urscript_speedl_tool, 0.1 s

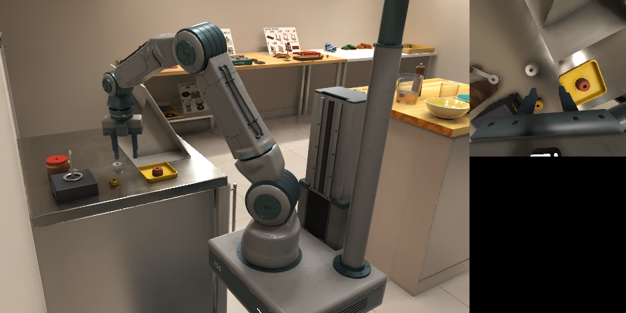R -320 482 1155, 2 100 5, 99 -2 13, 44. Base. Camera 552, 1 38 92, 100 -3 0

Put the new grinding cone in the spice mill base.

speedl(in_tool([0.067, -0.108, 0.041, -0.02, 0.06, 1.41]), a=5)
rq_move(149)
set_base([0.000, 0.000, 0.00])
